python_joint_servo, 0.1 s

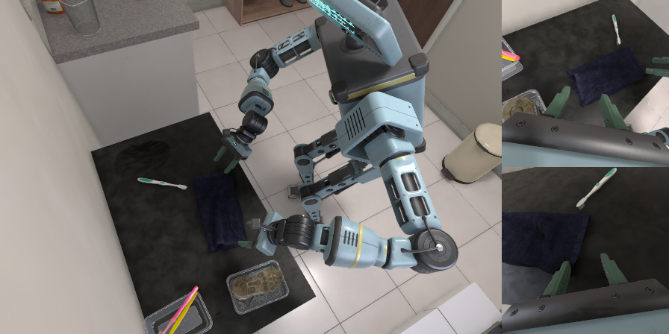R joints 83 3 -83 90 -160 66 55, 518 142 770, 56 39 -73, 57 -82 0, 56. L joints -40 77 60 120 -93 45 -9, 445 459 883, 57 -27 -77, -42 -91 1, 56. Torso joints 380. Camera 518 773 1796, -9 -51 -85, -100 5 7
right.servo_j([1.454, 0.060, -1.454, 1.578, -2.791, 1.155, 0.958])
right.gripper.move(0.056)
left.servo_j([-0.697, 1.339, 1.048, 2.091, -1.617, 0.790, -0.159])
left.gripper.move(0.056)
torso.move(0.380)

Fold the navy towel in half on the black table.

right.servo_j([1.443, 0.057, -1.460, 1.564, -2.803, 1.142, 0.960])
